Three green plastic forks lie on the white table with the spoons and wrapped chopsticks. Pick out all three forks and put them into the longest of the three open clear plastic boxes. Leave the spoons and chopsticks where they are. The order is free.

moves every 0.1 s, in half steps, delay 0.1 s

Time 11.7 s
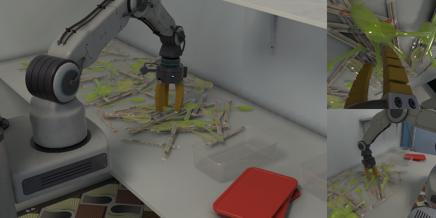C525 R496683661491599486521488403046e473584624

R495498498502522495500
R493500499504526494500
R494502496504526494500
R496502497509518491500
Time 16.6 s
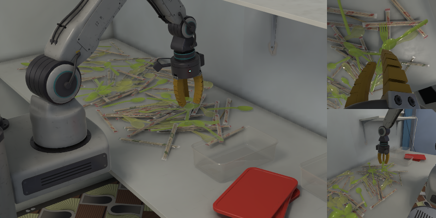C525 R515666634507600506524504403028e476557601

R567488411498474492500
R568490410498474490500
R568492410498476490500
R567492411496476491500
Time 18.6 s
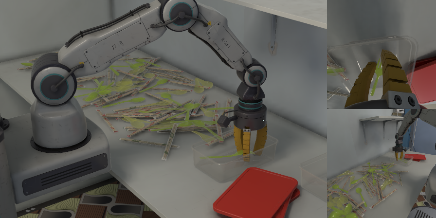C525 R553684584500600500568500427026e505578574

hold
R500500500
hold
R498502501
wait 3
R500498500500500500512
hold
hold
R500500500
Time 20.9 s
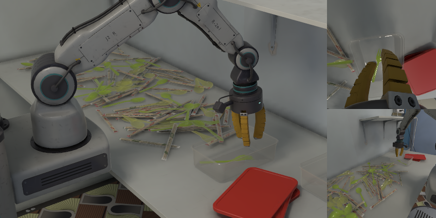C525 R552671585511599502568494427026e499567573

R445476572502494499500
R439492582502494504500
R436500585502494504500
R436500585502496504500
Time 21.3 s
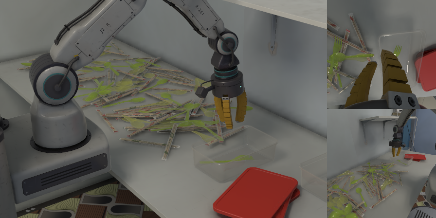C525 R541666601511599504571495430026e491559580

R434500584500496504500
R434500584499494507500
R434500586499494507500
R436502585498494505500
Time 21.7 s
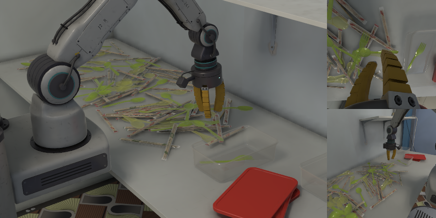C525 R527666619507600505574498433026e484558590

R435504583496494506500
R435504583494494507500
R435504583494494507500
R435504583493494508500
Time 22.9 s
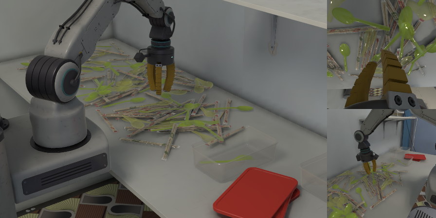C525 R490669666495599491581499441026e467572622

hold
hold
R501498497
hold
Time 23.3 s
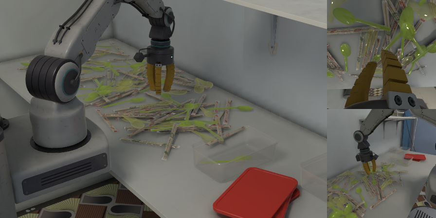C525 R491669666495599491581499441026e466573622

R499508498
R498526496500498500500
R496544495500496500500
R496554495
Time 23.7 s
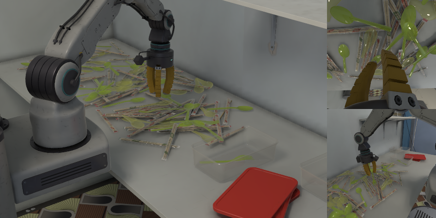C525 R490672665495599491581499442026e467574623

R496550495500498500500
R497542495
R498532496
R498522496
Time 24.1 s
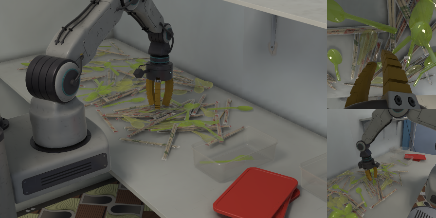C525 R489683665495599490582499443026e468579625

R498514496
R501512497
R501508497
hold
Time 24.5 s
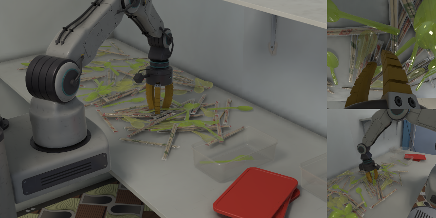C525 R489686665495599491582499443025e468581626

hold
R499504498
hold
hold
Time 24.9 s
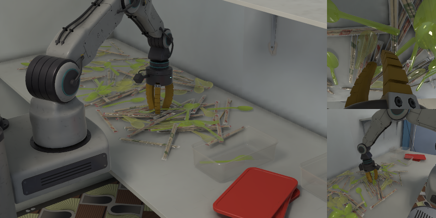C525 R489686665495599491582499443025e468581626

hold
hold
hold
hold
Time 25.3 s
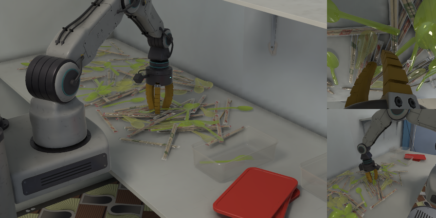C525 R489686665495599491582499442026e468581626

R501504497500500500474
hold
hold
hold
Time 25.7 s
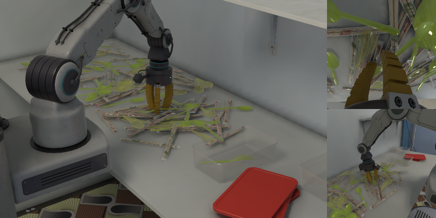C525 R489686665495600492582499442026e468581626

hold
R500504496
hold
hold
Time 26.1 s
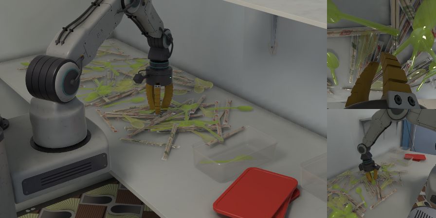C525 R489686665496600492582499442015e468581626

hold
hold
hold
hold
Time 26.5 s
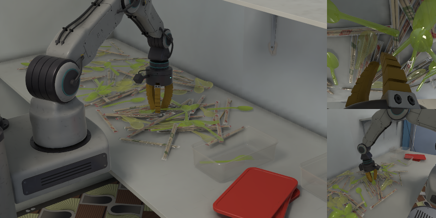C525 R489686665495600492582499442013e468581626

R496494497
R491484500500500500500
R487470501
R488458499
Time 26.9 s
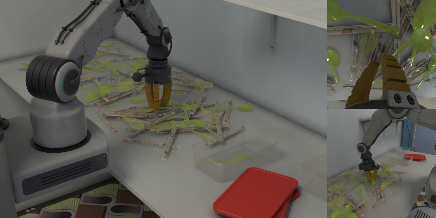C525 R487683665496600492582499443013e467579626

R493454499
R497458499
R499474498
hold
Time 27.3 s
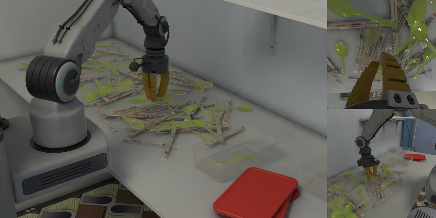C525 R486675665496600492582499442012e465574624

hold
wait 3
R501500497
hold
hold
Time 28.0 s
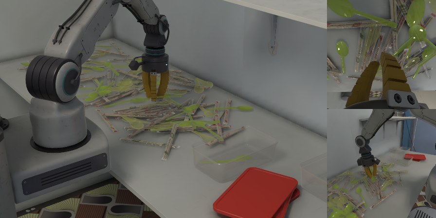C525 R486675665496600491582499442012e465573623

hold
R512494479501496502500
R526490457501490502500
R542486434504486503500
R548482420502484504500
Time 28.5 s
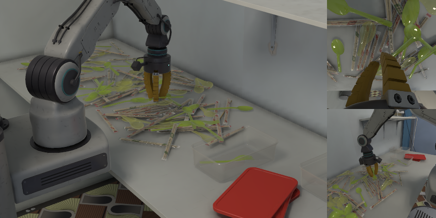C525 R490674659495600492585500447012e468569619

R551482412502482504500
R553484411502480504500
R552486409502480504500
R554488408504482503500
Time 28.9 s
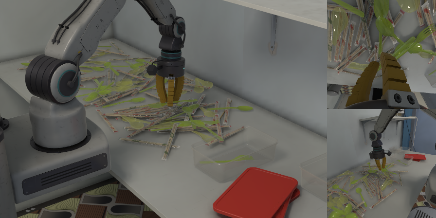C525 R500670642494600493590502457012e474563610

R554492408504480503500
R555496410504480503500
R555500410502480504500
R555500410504480503500
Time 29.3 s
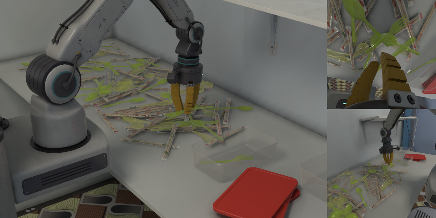C525 R512669623493600494595505471012e481559598

R555500410504480503500
R555500410504480503500
R555500410504480503500
R555502410505480502500
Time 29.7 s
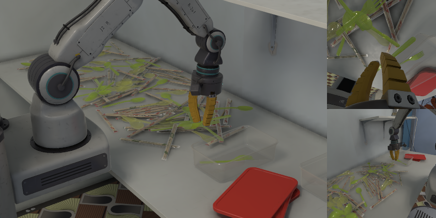C525 R524669603491600496599508485012e489560586

R553510415504482500500
R547520425504484500500
R531540452503488501500
R513558481
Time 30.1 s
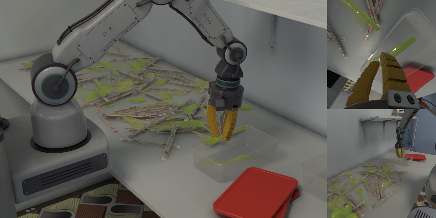C525 R536671584491600498600509499012e496563574

R504556498
R501542502
R501532502
R498526501
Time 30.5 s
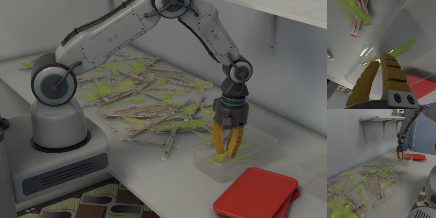C525 R538682581490599498600510501011e501571573

R498514501
hold
hold
hold
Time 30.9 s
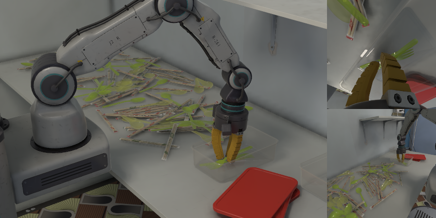C525 R537685582490600498600510501011e503573574

hold
hold
R500500500500500500518
hold
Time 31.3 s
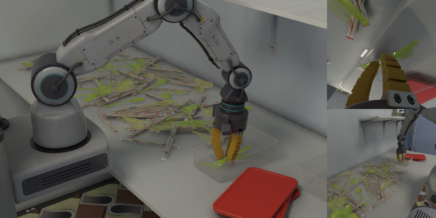C525 R537685582490600498600510501011e502573574

hold
hold
hold
hold
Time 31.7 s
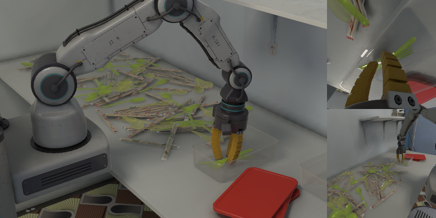C525 R537685582490600498600510501024e503573574

hold
hold
R502480499
R502458499
R499440498
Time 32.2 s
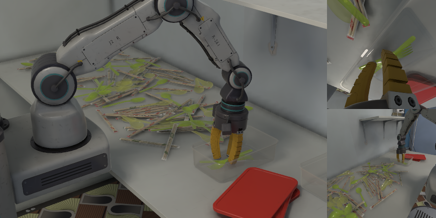C525 R538683582490600498600510501028e501570573

R496434502500498500500
R488434517500494500500
R477444535500490500500
R461464558500486500500
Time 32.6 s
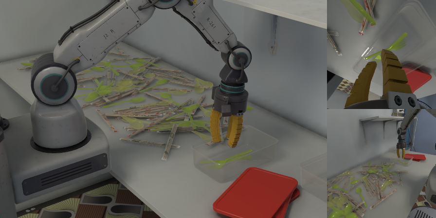C525 R537670583491600498600509503028e496563573

R451484574500482500500
R447494580500480500500
R446496578499480498500
R446498578499480498500
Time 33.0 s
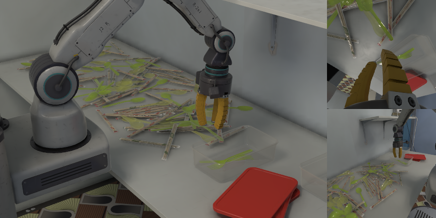C525 R527665598492600497598509516028e489558582

R446498578499480498500
R446498578500480500500
R448498577501480497500
R452500571501482497500
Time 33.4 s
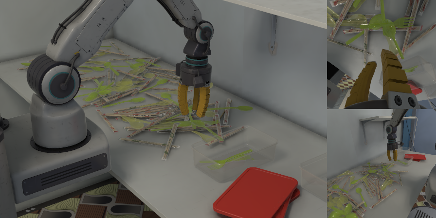C525 R515665615493600495595508530028e481556592

R456500562500484500500
R469500548500488500500
R480500532502490499500
R491500513
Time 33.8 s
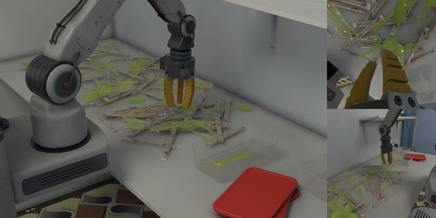C525 R505665629495600495591507541028e475556600

hold
hold
hold
hold
R501518497
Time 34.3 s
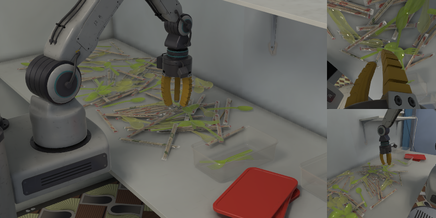C525 R504665631495600495590506543028e474556601

R500536496502498499500
R500552496502496499500
R500554496502496499500
R498548496
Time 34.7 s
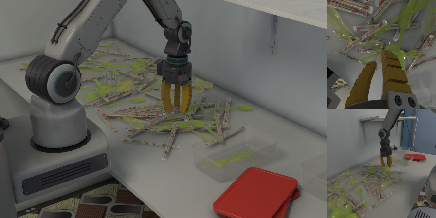C525 R504672631496600496589506545028e476560603

R499538498
R499528498
R501518497
R499514498
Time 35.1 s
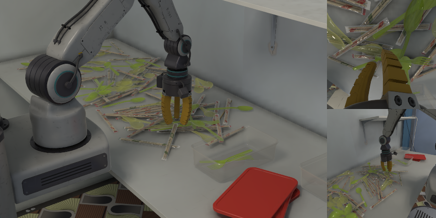C525 R504680631496600496589505546028e479565606

R499512498
hold
hold
hold
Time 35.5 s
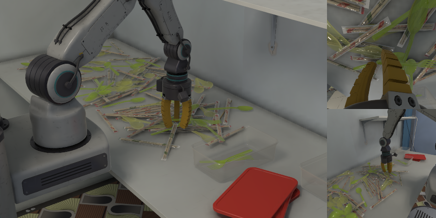C525 R503683630496600496589505546028e480567607

hold
hold
R502500499500500500472
hold
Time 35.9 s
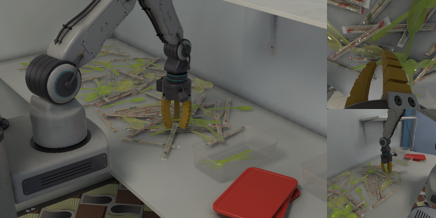C525 R503683630496600496589505546028e480566607

hold
hold
hold
hold
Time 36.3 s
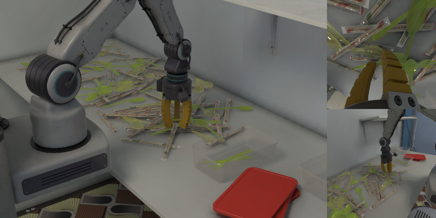C525 R504683630496600496589505546026e480567607

hold
hold
hold
hold
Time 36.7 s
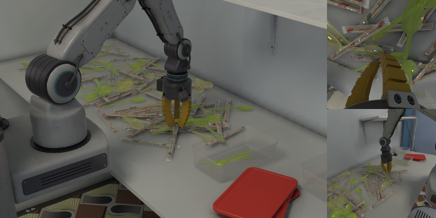C525 R504682631496600496589505546007e480566607

hold
hold
R499494498
R499480498
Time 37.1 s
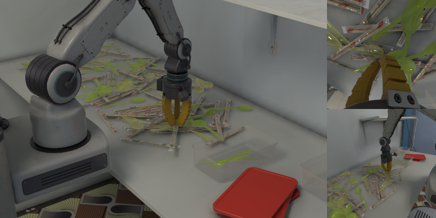C525 R504682630496600496589505546002e480566607

R502466499
R502460499
R502460499
R499474498
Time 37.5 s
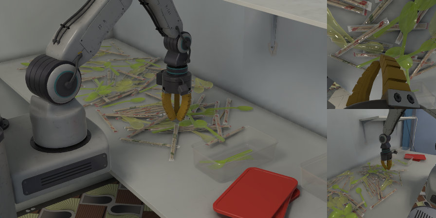C525 R504676631496600496589505546001e478562605

hold
hold
R498510496
R495518494
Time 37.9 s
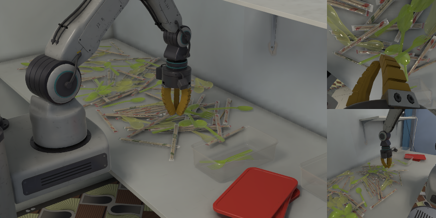C525 R504673630496600496589505546001e477560604

R494520492
R495516494
R497514495
R498512496
